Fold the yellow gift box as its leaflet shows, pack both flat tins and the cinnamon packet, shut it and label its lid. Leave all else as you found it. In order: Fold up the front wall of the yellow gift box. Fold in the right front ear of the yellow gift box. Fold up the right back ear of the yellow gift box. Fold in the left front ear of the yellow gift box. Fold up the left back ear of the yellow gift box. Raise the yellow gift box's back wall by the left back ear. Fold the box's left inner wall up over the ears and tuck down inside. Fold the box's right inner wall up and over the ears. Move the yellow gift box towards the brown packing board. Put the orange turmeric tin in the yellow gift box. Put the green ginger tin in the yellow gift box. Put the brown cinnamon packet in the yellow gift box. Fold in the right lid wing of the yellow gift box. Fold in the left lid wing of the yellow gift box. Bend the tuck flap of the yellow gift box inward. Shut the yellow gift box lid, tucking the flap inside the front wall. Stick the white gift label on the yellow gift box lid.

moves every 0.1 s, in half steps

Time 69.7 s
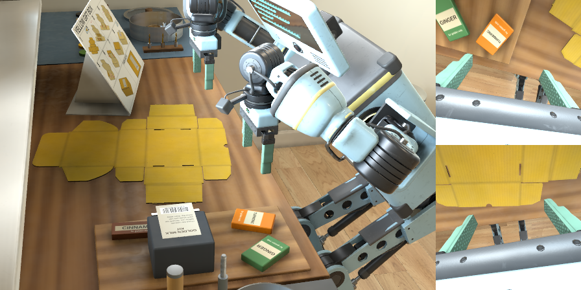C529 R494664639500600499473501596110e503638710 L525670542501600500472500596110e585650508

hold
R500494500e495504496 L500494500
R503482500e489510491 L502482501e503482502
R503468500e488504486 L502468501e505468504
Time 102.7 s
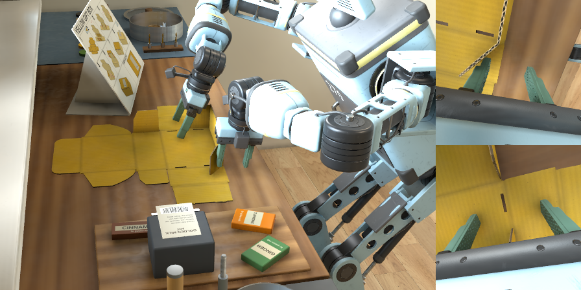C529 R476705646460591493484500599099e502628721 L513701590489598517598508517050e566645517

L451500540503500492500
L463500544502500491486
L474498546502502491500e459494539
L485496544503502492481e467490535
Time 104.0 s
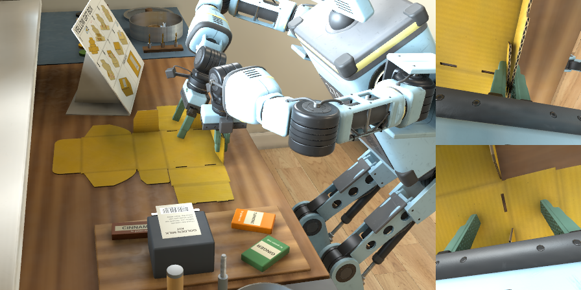C529 R476705646459591492483500598099e502629722 L508699606496598519599501517015e552644531

L492498494503500500520
L486498479e508492493
L483498469500500500521e510490490
L485496458
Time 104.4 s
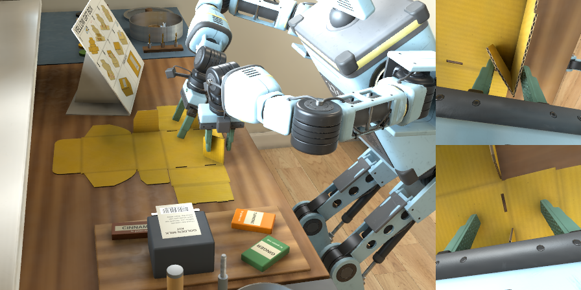C529 R476705646459591492483500598099e502628722 L506698603496598519599500517042e553643530

L489494446500500500509
L489488433498500499500
L488490427494498498497
L480492426488486496500
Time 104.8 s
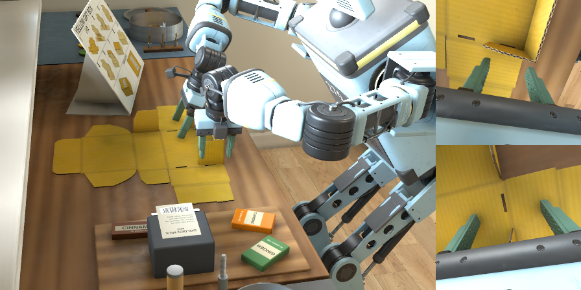C529 R476705646459591492483500598099e502629722 L504696589497598517599500517057e559642524

L470494428486468492486
L463498443489444491500e495484506
L460502461492424491487e486486514
L459504471495418491500e484490518
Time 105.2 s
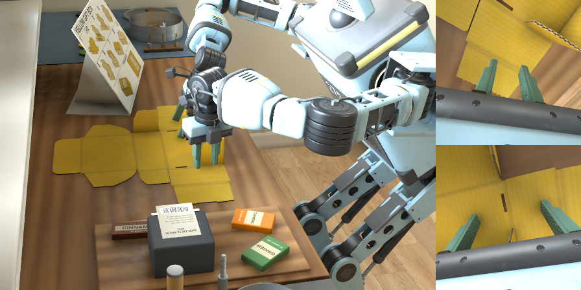C529 R476705646459591493483500598099e502629722 L498695577498600509588498547036e558640524

L460504474495416493488e482490519
L460502479494416495500e480492522
L460504484494416495490e476492527
L454504487494416498500
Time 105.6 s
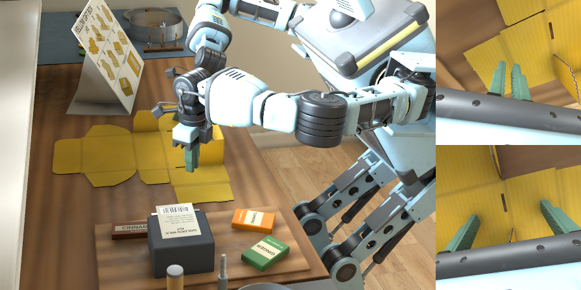C529 R476705646459591493483500598099e502629722 L489695572500600503536498593005e554638529

L451504487494420498495
L445510490496434499500
L438516492497454500500
L437528493497476500500
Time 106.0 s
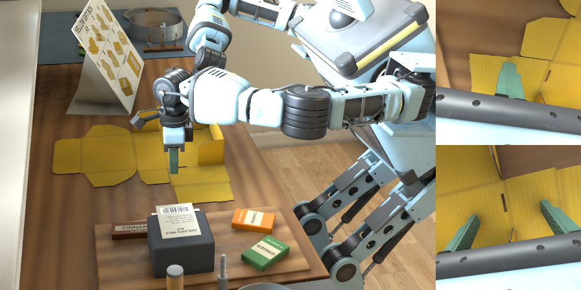C529 R476705646459591493483500598099e502629722 L477697570500600499487501599000e547639538

L441536494
L462536496
L486530499e494508511
L496518499
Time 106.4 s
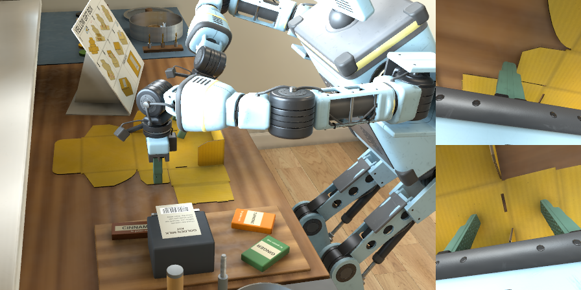C529 R476705646459591493483500598099e502629722 L470703569500600498483502599000e542643546

hold
hold
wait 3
L496504499
L494506498
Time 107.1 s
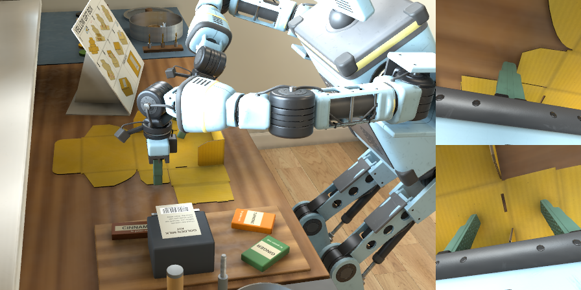C529 R476705646459591493483500598099e502629722 L469704569500600498484502599000e542643546

hold
hold
hold
L498506499501498498500
L500512497
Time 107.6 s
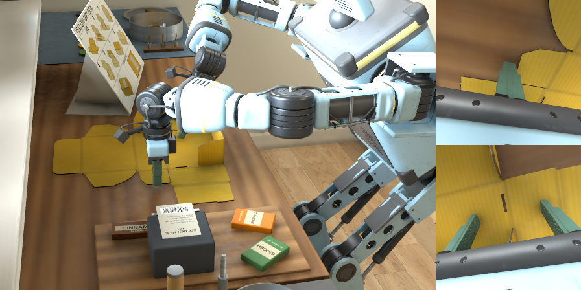C529 R476705646459591492483500598099e502629722 L469704569500600498483502599000e542644546

L500518500
L499522504500498500500
L495518509
L494510511
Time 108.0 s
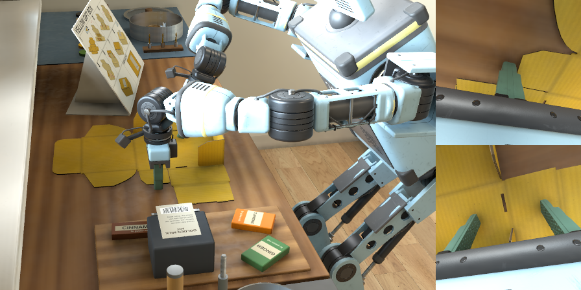C529 R476705646459591493483500598099e502629722 L470707570500600498482502598000e542645546

L495508513
L495508513503500500500
L495504509512500501500
L495500506520502503500
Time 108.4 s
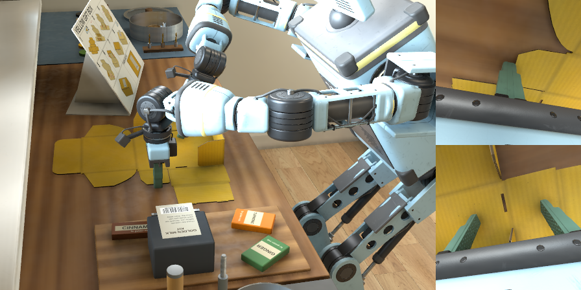C529 R476705646459591493483500598099e502629722 L469707571500600501482499598000e542646546

L496490505533502506500
L495480506542500508500
L495472509541500506500
L495468513533500506500
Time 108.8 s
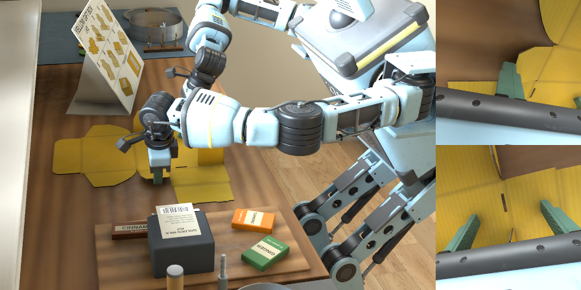C529 R476705646459591493483500598099e502629722 L469703572495596527483472595000e546649539

L492464527522500504500e506492492
L489462540512500501500
L486468557
L485484564
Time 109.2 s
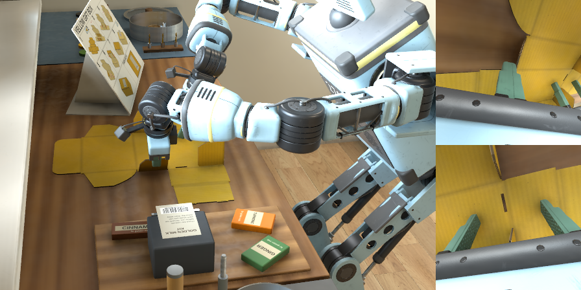C529 R476705646459591493483500598099e502629722 L468695580493592537483462591000e545647540

L485500567
L485514567500500500510
L486524563
L484528559500500500524e482506539
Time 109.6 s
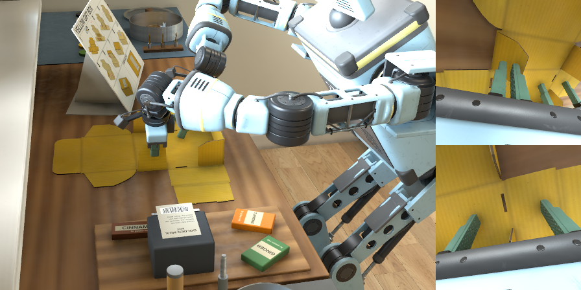C529 R476705646459591493483500598099e502629722 L465697595494593537483462591010e541648548

L486528550
L489528543500500500512
L492526529
L492520519500500500504
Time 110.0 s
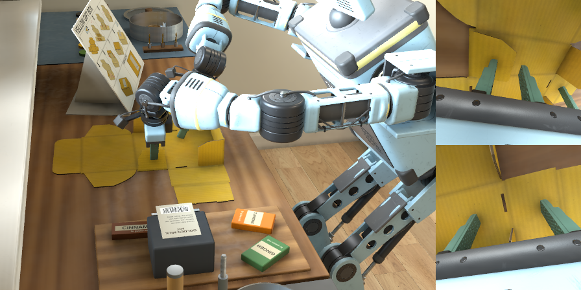C529 R476705646459591493483500598099e502629722 L463702604493593537483463591036e538650555

L494512511
L496504505
L498492499
L499482492500500500496
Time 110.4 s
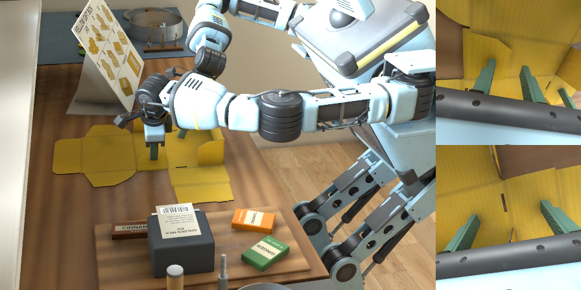C529 R476705646459591493483500598099e502629722 L463702606493593537483463591040e538650556

L497476475494500498500
L495476461482500496495
L490492444465500493500
L488512435453500491495
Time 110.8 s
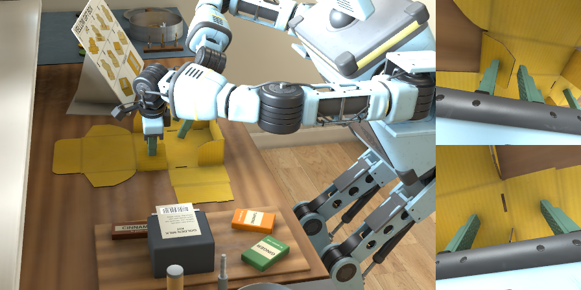C529 R476705646459591493483500598099e502629722 L463697598496597523483476596031e537645558

L489514443459500491500
L492508455471500495495
L494504475484500498500
L497504490494500498495
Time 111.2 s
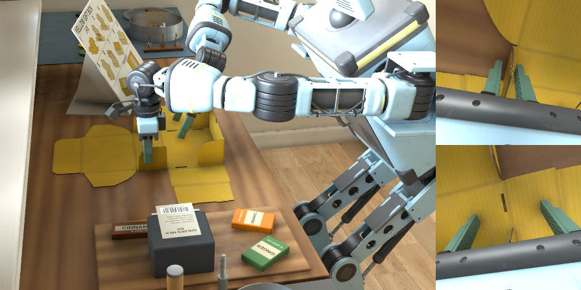C529 R476705646459591493483500598099e502629722 L462699588500600501482499598021e535643565

hold
L496504499500500500495
hold
L497504500500500500497
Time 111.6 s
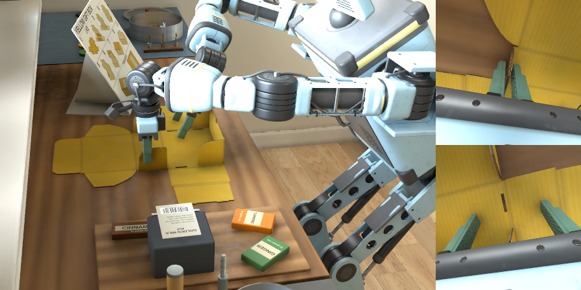C529 R476705646459591493483500598099e502629722 L461699588500600500482500598011e535643566

hold
L497502498500500500497
hold
hold
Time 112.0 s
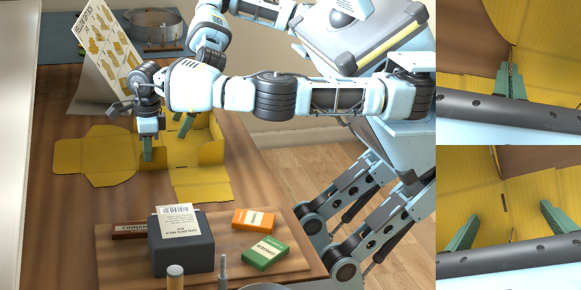C529 R476705646459591492483500598099e502629722 L462699589500600500482500598003e535643566

L501498496499500504500e506484479
L507494495498500509500e512478459
L515490497496500515500
L523484500495500516500
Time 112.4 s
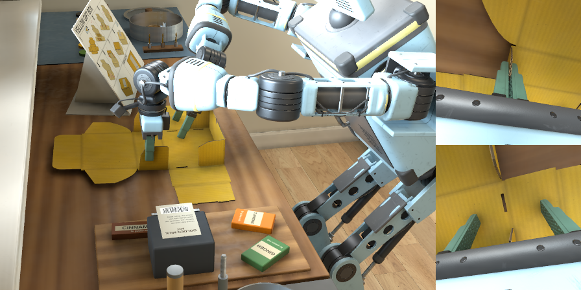C529 R476705646460591492482500598099e502629722 L463698589492600499481499598002e538640557

L530484503495502516500
L533486506498502516500
L535490510499504514505
L539494512499504512500
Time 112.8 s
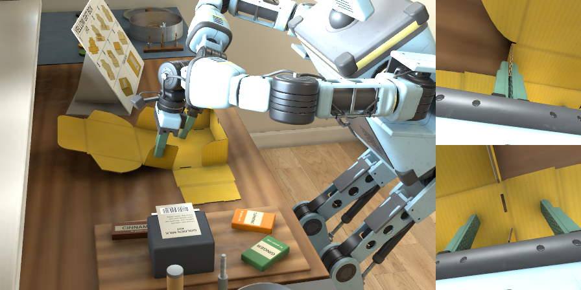C529 R476705645460591491480501598099e502629722 L468695589477597496480500598003e543635545

L539500515499504507500
L539510515499504504500
L540522514500506500500
L540532514501506498500e510500485
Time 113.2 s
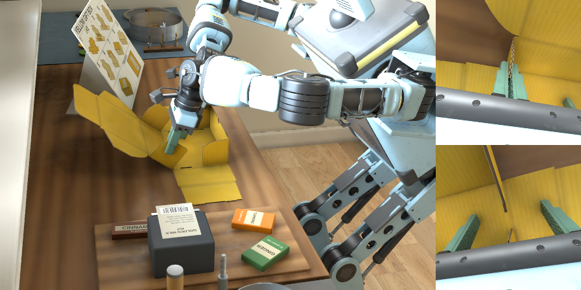C529 R476705645460591491480500598099e502629722 L475694590467594494480500598003e547633539

L537544514e508506486
L534552512
L530560511
L523560510
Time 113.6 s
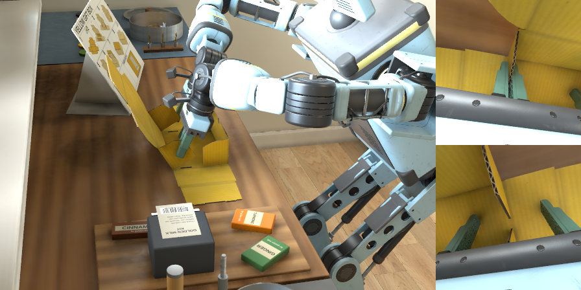C529 R476705645459591491480500598099e502629722 L481697591465594494480499598003e549633537

L517558508501504493500
L509548507
L503540505
hold
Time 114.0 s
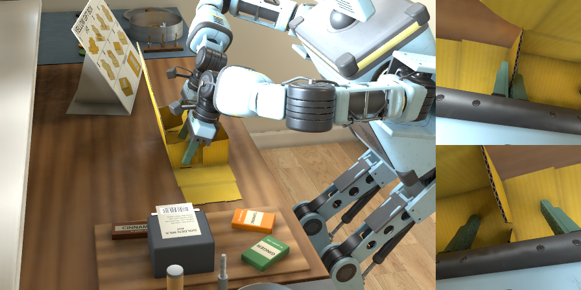C529 R476705645459591491480500598099e502629722 L485702592466594494481499598003e549635536

hold
hold
R499528507502504497494 L495528503501502496504
R502524504502500497500 L495530503
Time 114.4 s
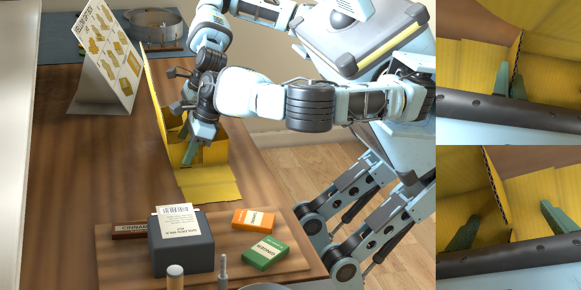C529 R476704645459591492480500598094e502629722 L485703592466594494481500598003e549635536

R503518502502498497493 L495534503
R507512501502494497500 L493536502
R504512501501494498493 L494536501
hold
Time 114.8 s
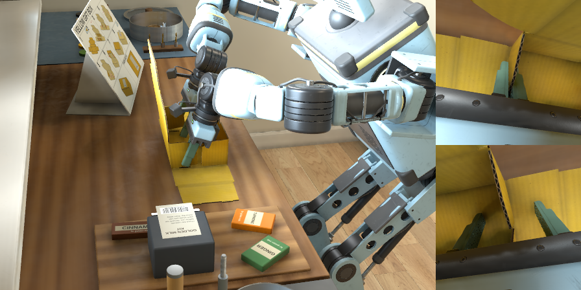C529 R477704645461592491478500598081e502629722 L485704593466594494481500598003e549636536

R499512502502500501493
L496530499
R499512502503500500493
hold
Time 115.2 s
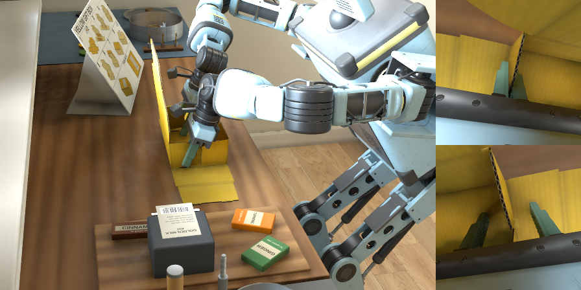C529 R478704645460591491478500597067e502629722 L485704593466594494482500598003e549636536

R499512502500500500493
hold
R498512503503500500493
hold
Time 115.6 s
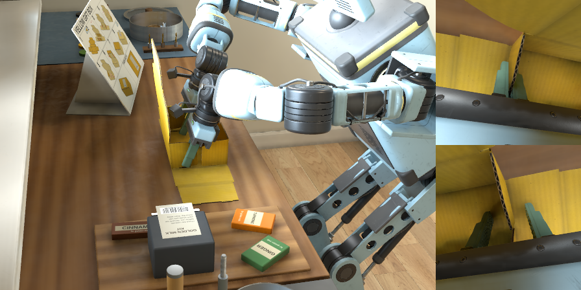C529 R478704645461592491477500597053e502629722 L485704593466594494482500598003e549636536

R499512502500500500493
hold
R498512503503500500493
hold
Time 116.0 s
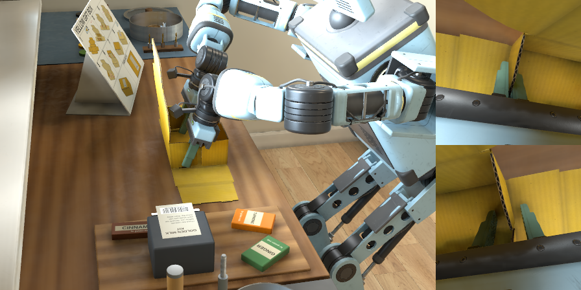C529 R478704645461591491477500597039e502629722 L485705593466594494482500598003e549636536

R499512502500500500493
hold
R498512503503500500494
hold
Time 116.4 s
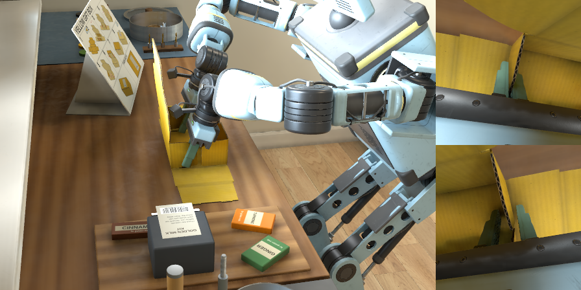C529 R478704645461591491477500597027e502629722 L485705593466594494482500598003e549636536

hold
R498512503500502500493
hold
R498512503501500498494
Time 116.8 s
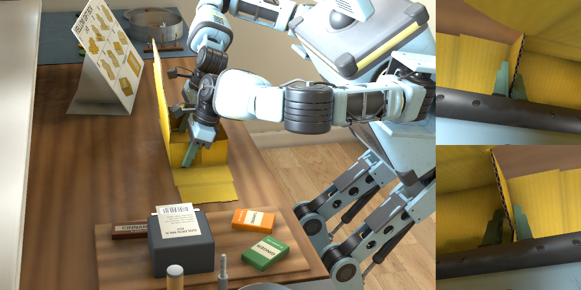C529 R478704645460591491478500597020e502629722 L485705593466594494482500598003e549636536

hold
R498512503502500501495
hold
R499512502501500498497
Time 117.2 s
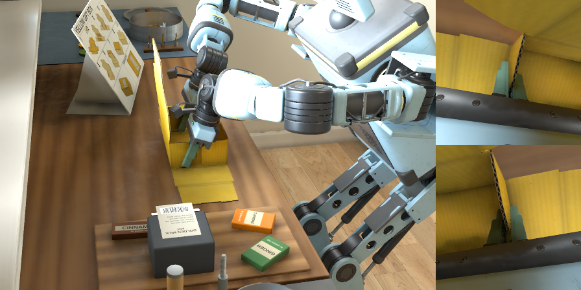C529 R478704645460591491478500597009e502629722 L485705593466594494482500598003e549636536

R499512502501500498500
R498512499500500500497 L497524498502500494510
R498516499 L497522498502500494505
R498520499 L495514496502498494511
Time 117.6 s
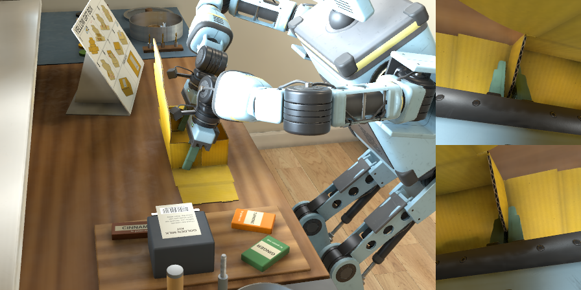C529 R477704645461592492479500598003e502629722 L485706592467594494481500598008e549637536

R499524502500498500504 L497502498502496494500
R499528502 L498492496501494496515
L498464496500496497500
L497434498500498497500e508464499
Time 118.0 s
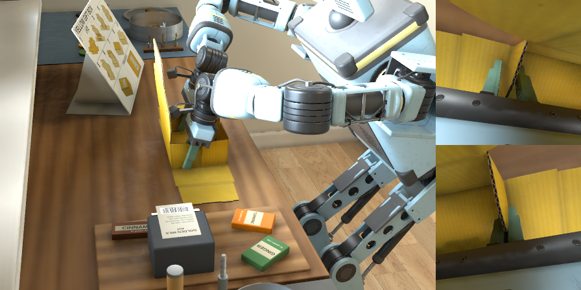C529 R477704645461592491479500598003e502629722 L485704592470595494478500598023e549635536

L497412498e512448501
L499404494
L508416483501498496500
L516442464502498494493
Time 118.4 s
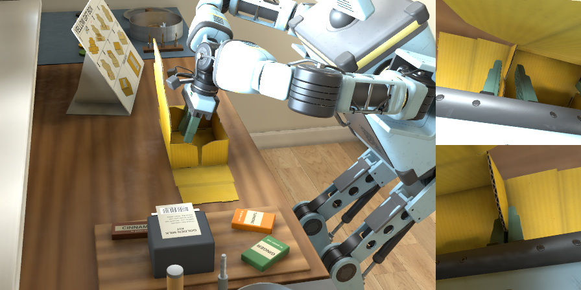C529 R477705645461591491479500598003e502629722 L485685591471595494478500598023e552625536

L528474435503500490500
L541500415502500484494e549504444
R498528499 L547514405505500481500e553512442
L547516405505500481497e558516442
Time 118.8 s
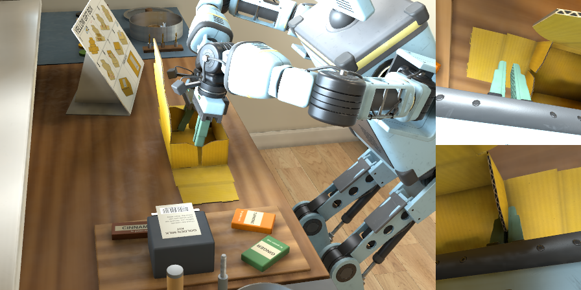C529 R477705645460591491479500598003e502629722 L495680574481598496477499597009e562626524

L544522408504500482500e554516451
L539534414502500481497
L528556428504500482500
L516576444502500484500
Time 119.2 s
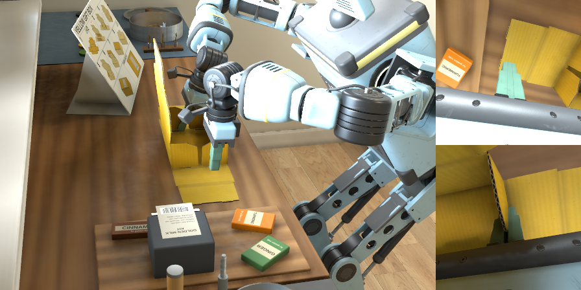C529 R477705645460591491479500598003e502629722 L504687555494600499477499597000e572631515

L507582462501500488500
L502576478501500493500
L497556490e496518499
L497538498
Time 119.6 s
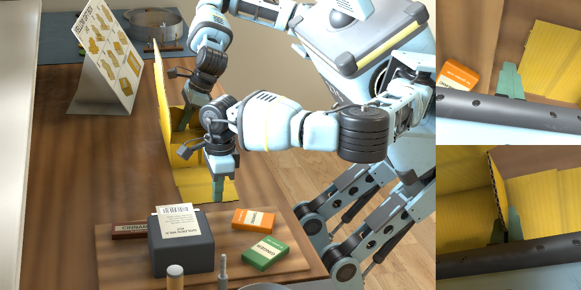C529 R477705645460591491479500598003e502629722 L505703550500600500477500597000e572638514

L496518502
hold
hold
hold
hold
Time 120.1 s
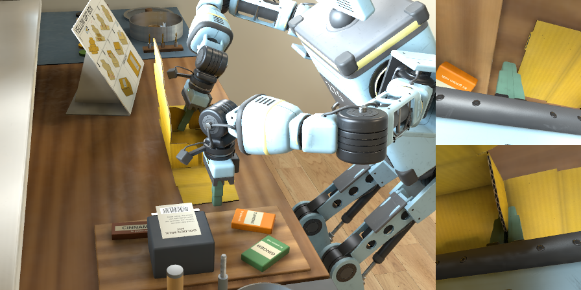C529 R477705645460591491479500598003e502629722 L505705550500600500477500597000e572639514

R498528499500498500490 L492504497501502498500
L488508499500504500500
L486514502498504499500
L486520505498504499500
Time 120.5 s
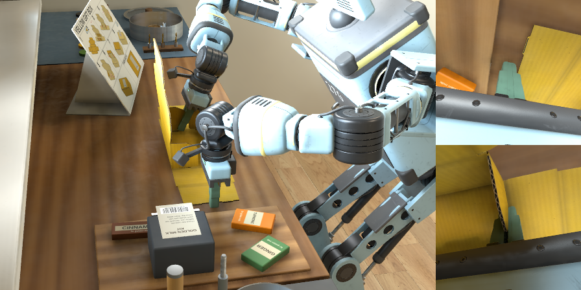C529 R477705645460591491479500598003e502629722 L503707550500600500480500598000e571639515

L490516510498502499500
L493510512
L495510513
R498528499 L493508515
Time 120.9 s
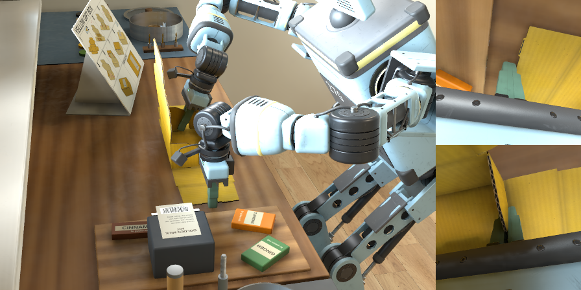C529 R477705645460591492479500598003e502629722 L503707551501600498480502598000e569640516

L493504512509500502500
L494498508515500504500
L495488509526500505500
L496476512533500506500
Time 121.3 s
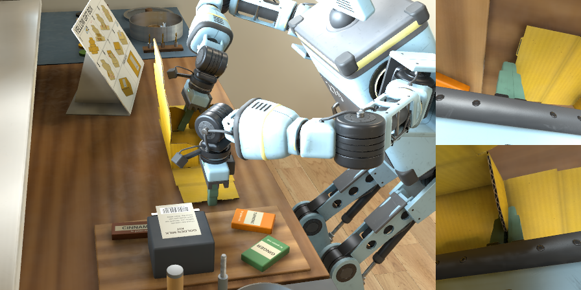C529 R477705645460591492479500598003e502629722 L502705552498599512480488597000e571641514

L493468515537500508500
L493464522538502510500e525504484
L491462531539502508500
L489462540535500507500
